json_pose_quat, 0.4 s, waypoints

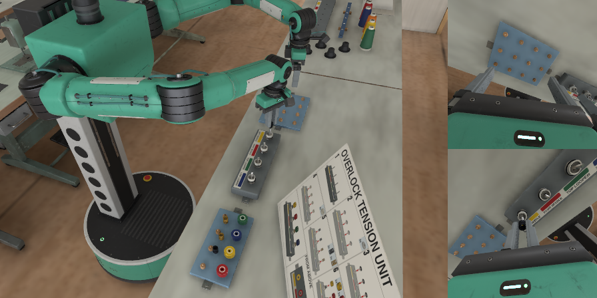R 608 119 112, 0 0 -100, -56 -83 0, 15. L 627 347 168, 0 0 -100, 27 -96 0, 110. Base. Camera 799 -753 848, -28 66 -70, 93 37 -2
{"right": {"position": [0.608, 0.119, 0.112], "rotation": [0.002, 0.956, -0.293, 0.002], "gripper": 0.015}, "left": {"position": [0.627, 0.347, 0.168], "rotation": [0.001, 0.990, 0.139, -0.002], "gripper": 0.110}, "base": [0.000, 0.000, 0.000]}

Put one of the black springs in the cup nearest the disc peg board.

{"right": {"position": [0.606, 0.119, 0.109], "gripper": 0.011}, "left": {"position": [0.627, 0.346, 0.169]}}
